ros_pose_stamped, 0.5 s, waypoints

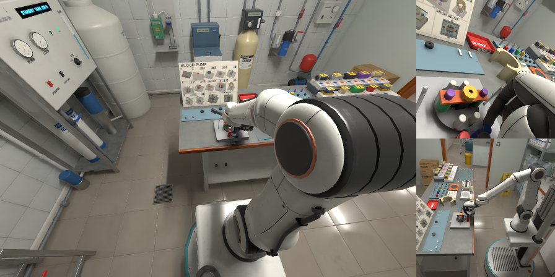R 548 -89 59, 4 -3 -100, 71 -70 5, 3, tips 25 49 154, 26 82 156, 9 64 89, -14 61 79, -31 59 72. Base. Camera 17 148 671, 63 -7 -77, -11 -99 0
pose: {position: {x: 0.5476, y: -0.0889, z: 0.0593}, orientation: {x: 0.922, y: 0.385, z: 0.014, w: 0.020}}
gripper: {position: 0.0030}
thumb: {thumb_x: 0.0247, thumb_y: 0.0487, thumb_z: 0.1537}
index: {index_x: 0.0256, index_y: 0.0822, index_z: 0.1561}
middle: {middle_x: 0.0094, middle_y: 0.0638, middle_z: 0.0890}
ring: {ring_x: -0.0144, ring_y: 0.0612, ring_z: 0.0793}
little: {little_x: -0.0313, little_y: 0.0593, little_z: 0.0724}
base: {forward: 0.0000, left: 0.0000, turn_left: 0.000}

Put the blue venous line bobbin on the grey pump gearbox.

pose: {position: {x: 0.5473, y: -0.0893, z: 0.0611}, orientation: {x: 0.922, y: 0.385, z: 0.014, w: 0.020}}
gripper: {position: 0.0054}
thumb: {thumb_x: 0.0246, thumb_y: 0.0464, thumb_z: 0.1538}
index: {index_x: 0.0256, index_y: 0.0833, index_z: 0.1562}
middle: {middle_x: 0.0094, middle_y: 0.0639, middle_z: 0.0890}
ring: {ring_x: -0.0148, ring_y: 0.0611, ring_z: 0.0796}
little: {little_x: -0.0307, little_y: 0.0593, little_z: 0.0725}
base: {forward: 0.0001, left: 0.0001, turn_left: 0.000}
